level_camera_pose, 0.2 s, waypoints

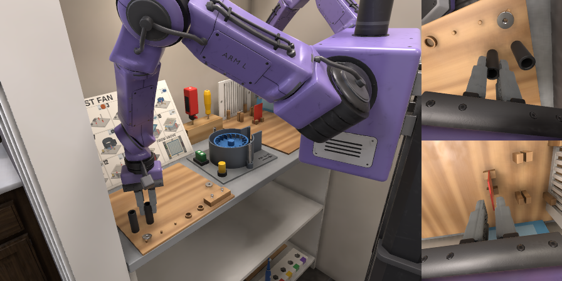R 197 383 1227, 0 100 1, -67 -1 74, 17. L -186 468 582, -1 100 -1, -98 -1 -21, 19. Base. Camera 522, -2 44 90, 100 5 0
R549596557500600501433499574017 L454617395499600499402499479019 B500500500

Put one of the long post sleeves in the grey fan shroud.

L454613396499600499402499479000
